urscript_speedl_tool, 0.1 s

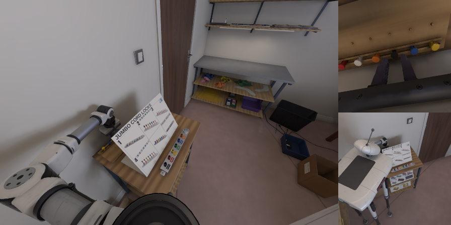R -370 620 470, -15 99 8, -47 0 -88, 27. Base. Camera 681, 0 66 75, 100 0 0

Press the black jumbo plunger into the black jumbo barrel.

speedl(in_tool([0.000, -0.002, 0.006, 0.00, 0.00, 0.00]), a=5)
rq_move(192)
set_base([0.000, 0.000, 0.00])
